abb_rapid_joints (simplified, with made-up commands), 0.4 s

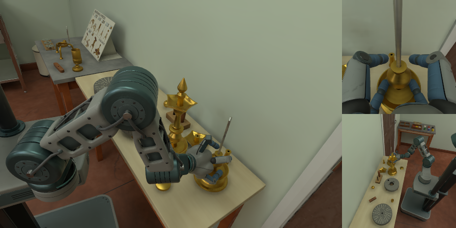R joints 81 -56 43 127 -43 -41 88, 603 -200 108, 90 15 -42, -18 -74 -65, 73, tips 0 -45 158, 44 0 157, 0 47 158, -48 0 157. Torso joints 572. Base. Camera 178 -577 698, 38 70 -61, 90 -42 10
MoveAbsJ [80.9,-56.0,42.5,126.9,-43.1,-41.4,87.8], v10, fine, tool0;
g_MoveTo 73.2;
Set_thumb [0.0,-45.2,157.6];
Set_index [43.9,0.0,157.3];
Set_middle [0.0,46.9,157.5];
Set_ring [-47.7,0.0,157.3];
Set_torso [571.9];
Set_base [0.0,0.0,0.0];

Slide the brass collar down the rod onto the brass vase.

MoveAbsJ [82.1,-56.5,41.7,128.0,-43.8,-41.0,86.8], v20, fine, tool0;
g_MoveTo 73.8;
Set_thumb [0.0,-47.4,157.5];
Set_index [45.9,0.0,157.3];
Set_middle [0.0,46.0,157.7];
Set_ring [-46.3,0.0,156.8];
